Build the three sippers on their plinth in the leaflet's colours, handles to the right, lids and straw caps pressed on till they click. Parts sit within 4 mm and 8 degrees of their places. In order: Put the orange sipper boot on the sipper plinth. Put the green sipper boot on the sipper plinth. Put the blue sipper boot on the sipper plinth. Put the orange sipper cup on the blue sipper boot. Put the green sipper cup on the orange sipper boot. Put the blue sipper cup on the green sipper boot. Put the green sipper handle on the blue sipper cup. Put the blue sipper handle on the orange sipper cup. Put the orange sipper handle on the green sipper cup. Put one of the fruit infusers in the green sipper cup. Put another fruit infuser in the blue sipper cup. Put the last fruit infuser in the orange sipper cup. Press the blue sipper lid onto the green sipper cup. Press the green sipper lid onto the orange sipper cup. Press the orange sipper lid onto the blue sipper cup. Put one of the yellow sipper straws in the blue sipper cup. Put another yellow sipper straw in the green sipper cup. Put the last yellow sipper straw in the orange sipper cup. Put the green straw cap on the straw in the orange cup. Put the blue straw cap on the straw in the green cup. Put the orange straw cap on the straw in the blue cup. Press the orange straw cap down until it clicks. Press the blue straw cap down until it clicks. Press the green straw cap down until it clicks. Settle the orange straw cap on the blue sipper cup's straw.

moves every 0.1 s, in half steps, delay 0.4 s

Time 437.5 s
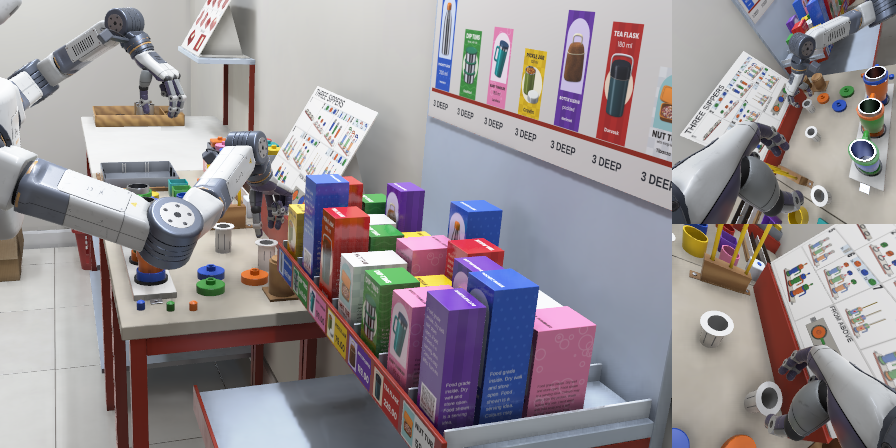C517 R468631663504600498538501592057t515511624i524583626m506582626r490540566l478539559e435604567 L399576714500600500407500537058t515490625i524417625m506417626r490460566l479461560e311569749

hold
R500512500
R500524500
R500532500502500499500
R500528500
hold
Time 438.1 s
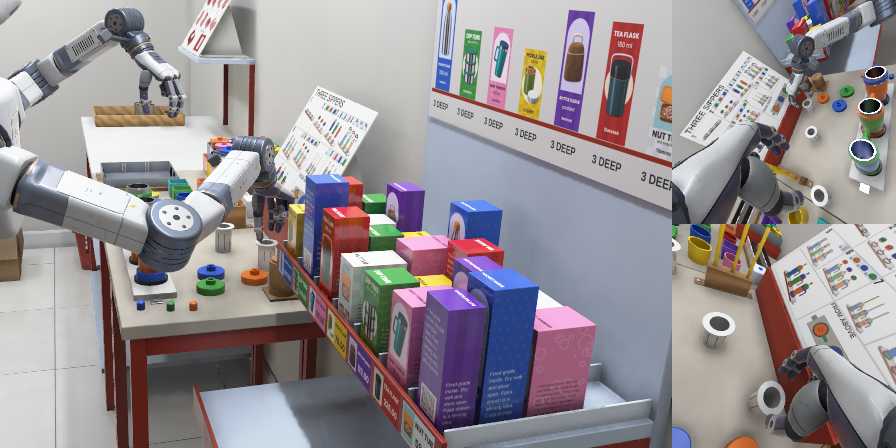C517 R469632663500600500536500593057t515511624i524583626m506582626r490540566l478539559e435605566 L399576714500600500407500537058t515490625i524417625m506417626r490460566l479461560e311569749

hold
R500500500
hold
hold
Rt500505500i500495500m500495500
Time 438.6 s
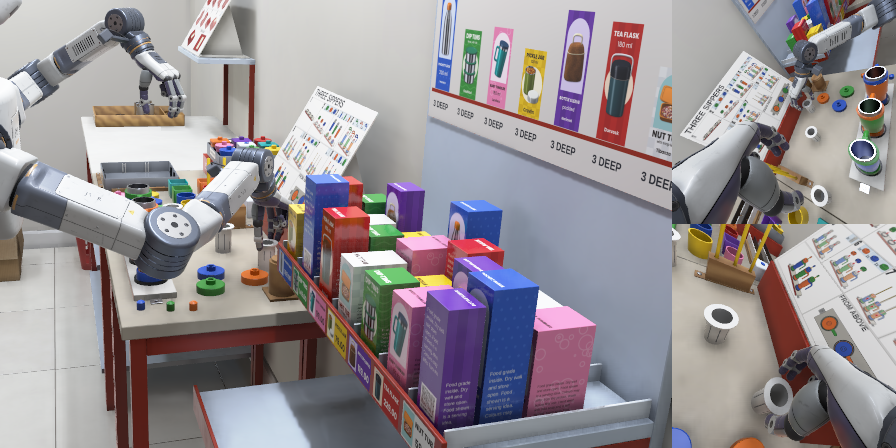C517 R469637663500600501536499593057t515511624i524583626m506582626r490540566l478539559e433608565 L399576714500600500407500537058t515490625i524417625m506417626r490460566l479461560e311569749

hold
Rt500505500m500495500
Rt500504500i500495500m500494500
Rt500504500i500494500m500495500
Rt500499500i500494500m500498500
Rt500503499i500499499m500499499
Rt501505499m500498499r500500498l501500499
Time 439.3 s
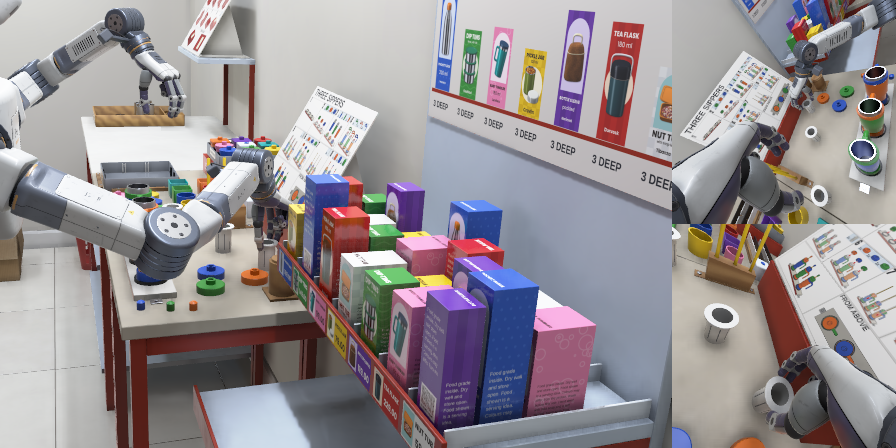C517 R469637663500600501536499593047t515516624i524578626m506577626r490540566l478539559e433608565 L399576714500600500407500537058t515490625i524417625m506417626r490460566l479461560e311569749

R496484500t501507499m500497499r500500497l501500498
R487456498i499498500l500500497
R470428497t500505500r500500497
R445418494
R421418495
